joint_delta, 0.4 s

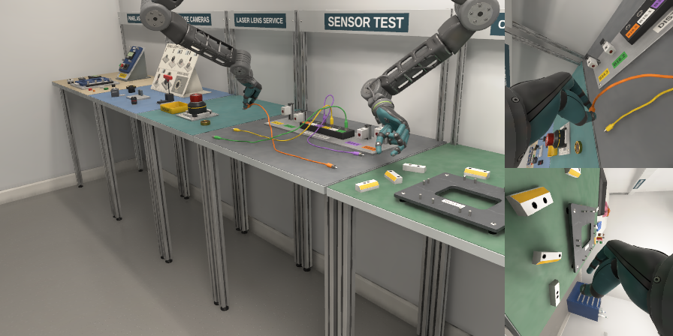R joints 32 40 -111 97 -107 92 -22, 0 -248 97, -79 17 -59, -22 -98 0, 15, tips 15 26 124, 15 68 125, 7 43 74, -10 40 66. L joints -11 56 -40 105 -18 -45 52, 377 375 117, 11 42 -90, -97 26 0, 1, tips 15 -35 124, 16 -57 126, 7 -45 63, -11 -43 56. Torso joints 673. Base. Camera -1339 -510 539, 84 43 -34, 44 -90 -6

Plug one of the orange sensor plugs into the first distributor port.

R500499500498500499499500t500500500i500500500m500500500r500500500 L589425499462723539485499t502486496i503514495m500500500r500500500 B500500500
